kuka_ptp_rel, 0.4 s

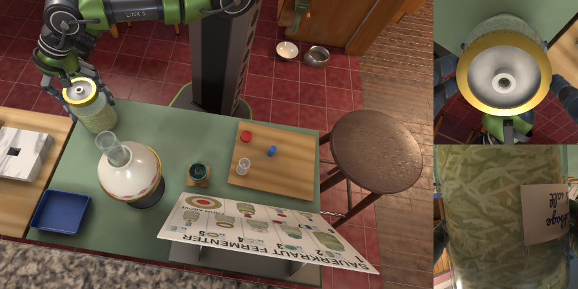R joints 27 -9 60 108 -46 126, 440 -176 841, 48 81 -34, -86 51 0, 100, tips 0 -58 145, 12 59 147, -12 59 147. L joints -49 13 79 -8 -53 -167, 442 -175 937, 0 0 -100, 78 -62 0, 85, tips 0 50 145, 12 -52 147, -12 -51 147. Torso joints 799. Base. Camera 661 332 1534, -39 -14 -91, -46 89 6

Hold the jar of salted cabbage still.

R: PTP_REL {A1 0.14, A2 -0.02, A3 0.01, A4 -0.07, A5 -0.13, A6 0.02}
R: GRIP(85.4)
L: PTP_REL {A1 -4.08, A2 3.19, A3 -4.32, A4 -22.37, A5 -11.69, A6 40.00}
L: GRIP(101.3)
L: SET_thumb({thumb_x 0.0, thumb_y 8.4, thumb_z 0.0})
L: SET_index({index_x 0.0, index_y -6.5, index_z 0.2})
L: SET_middle({middle_x 0.0, middle_y -8.6, middle_z 0.2})
